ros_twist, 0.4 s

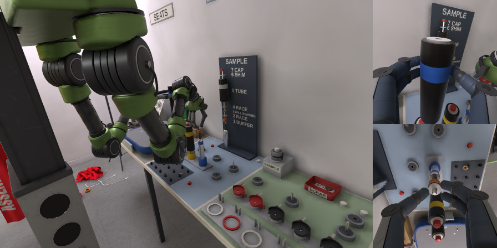R 568 43 249, 0 0 -100, -99 12 0, 19, tips 0 -19 146, 12 18 147, -12 18 147. L 581 238 400, 87 -50 0, -50 -87 0, 42, tips 0 30 145, 12 -29 145, -12 -29 145. Base. Camera -128 -654 624, 62 71 -34, 72 -69 -12

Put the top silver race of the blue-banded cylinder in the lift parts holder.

right_twist: {linear: {x: -0.003, y: 0.000, z: 0.003}, angular: {x: 0.00, y: 0.00, z: 0.00}}
right_gripper: {position: 0.019}
right_thumb: {thumb_x: 0.000, thumb_y: 0.000, thumb_z: 0.000}
right_index: {index_x: 0.000, index_y: 0.000, index_z: 0.000}
right_middle: {middle_x: 0.000, middle_y: 0.000, middle_z: 0.000}
left_twist: {linear: {x: 0.000, y: 0.000, z: 0.000}, angular: {x: 0.00, y: 0.00, z: 0.00}}
left_gripper: {position: 0.027}
left_thumb: {thumb_x: 0.000, thumb_y: -0.004, thumb_z: -0.003}
left_index: {index_x: 0.000, index_y: 0.000, index_z: 0.000}
left_middle: {middle_x: 0.000, middle_y: -0.001, middle_z: 0.003}
cmd_vel: {linear: {x: 0.000, y: 0.000}, angular: {z: 0.000}}
